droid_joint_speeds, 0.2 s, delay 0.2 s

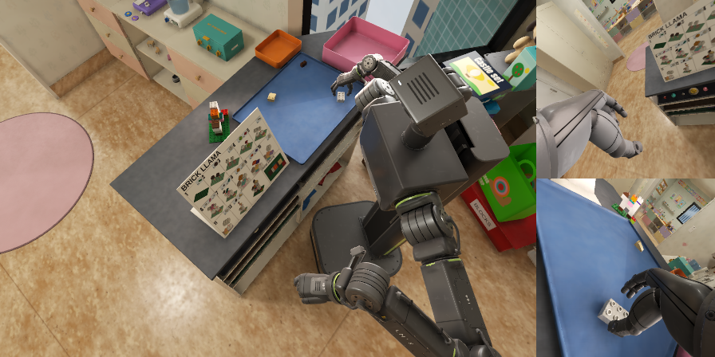R joints -57 5 76 110 84 -67 -51, 34 -545 49, 1 0 -100, 96 -28 1, 47, tips 13 9 105, 20 69 106, 5 68 105, -8 34 56, -18 33 50. L joints 134 90 -102 134 94 -81 31, 380 300 361, 0 0 -100, -97 26 0, 30, tips 13 -10 104, 12 -69 105, 5 -37 63, -8 -34 55, -17 -32 50. Torso joints 719. Base. Camera 454 389 1157, -2 -45 -89, -99 15 -6

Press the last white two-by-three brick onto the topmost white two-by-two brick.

[0.02, 0.00, -0.02, -0.04, -0.01, 0.02, -0.04, 0.56, 0.000, 0.010, 0.000, 0.000, -0.013, 0.000, 0.000, -0.014, 0.000, 0.000, 0.000, 0.000, 0.000, 0.000, 0.000, 0.00, 0.00, 0.00, 0.00, 0.00, 0.00, 0.00, 0.63, 0.000, 0.000, 0.000, 0.000, 0.000, 0.000, 0.000, 0.000, 0.000, 0.000, 0.000, 0.000, 0.000, 0.000, 0.000, 0.000, 0.000, 0.000, 0.00]
